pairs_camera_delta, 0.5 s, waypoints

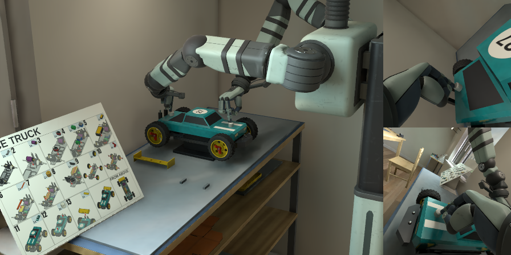R 129 -27 1895, -3 100 -6, -79 -6 -61, 0, tips 18 37 67, 14 43 105, 5 37 63, -9 34 55. L -77 -65 2000, 5 80 59, -18 59 -79, 0, tips 18 -37 67, 15 -38 104, 5 -36 62, -8 -34 56. Base. Camera 772, -1 -94 -35

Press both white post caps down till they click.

R: position x=+3 y=-22 z=-11 rotation rx=+0.4 ry=+0.2 rz=-1.0 thumb thumb_x=+0 thumb_y=+0 thumb_z=+0 index index_x=+0 index_y=-1 index_z=+0 middle middle_x=+0 middle_y=+0 middle_z=+0 ring ring_x=+0 ring_y=+0 ring_z=+0 | L: position x=+2 y=-18 z=-14 rotation rx=-0.4 ry=+0.1 rz=-0.2 thumb thumb_x=+1 thumb_y=-1 thumb_z=+0 index index_x=-1 index_y=-4 index_z=+1 middle middle_x=+0 middle_y=+0 middle_z=+0 ring ring_x=+0 ring_y=+0 ring_z=+0 | base forward=+0 left=+0 turn_left=+0.0
